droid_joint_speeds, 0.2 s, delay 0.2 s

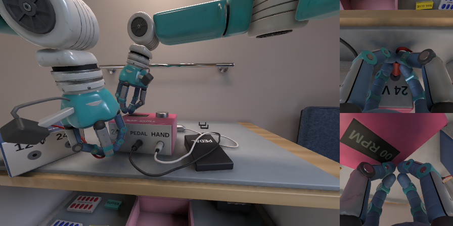R joints 105 30 -83 76 104 -68 0, 537 21 108, 13 28 -95, 38 87 31, 9, tips 0 -11 123, 11 0 123, 0 11 123, -11 0 123. L joints 96 40 -81 118 79 -77 36, 410 52 44, 25 -9 -96, -42 89 -19, 8, tips 0 8 120, 8 0 121, 0 -14 124, -15 0 123. Torso joints 320. Base. Camera 169 -23 163, 95 -24 -19, -24 -97 0

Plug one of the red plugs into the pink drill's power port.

[0.00, 0.01, 0.00, 0.01, 0.00, 0.00, 0.00, 0.93, 0.000, -0.004, 0.008, 0.000, 0.000, 0.000, 0.000, 0.000, 0.000, 0.000, 0.000, 0.000, 0.00, 0.00, 0.00, 0.00, 0.00, 0.00, 0.00, 1.00, 0.000, 0.000, 0.000, 0.000, 0.000, 0.000, 0.000, 0.000, 0.000, 0.000, 0.000, 0.000, -0.001, 0.000, 0.000, 0.00]
